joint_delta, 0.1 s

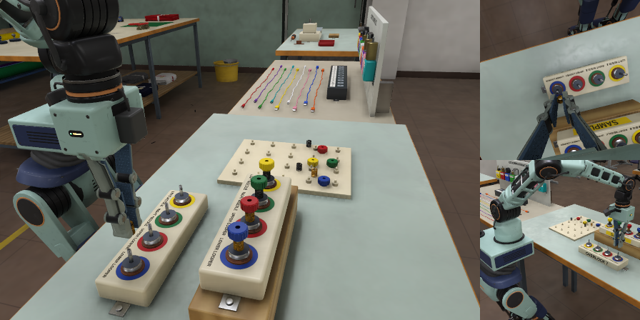R joints 88 47 62 93 -45 67 -15, 387 -382 983, 1 0 -100, -1 100 0, 13. Torso joints 368. Base. Camera 661 -720 1277, -26 85 -46, 96 27 -3

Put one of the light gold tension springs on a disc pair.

R498511484506487481501498 B500500500
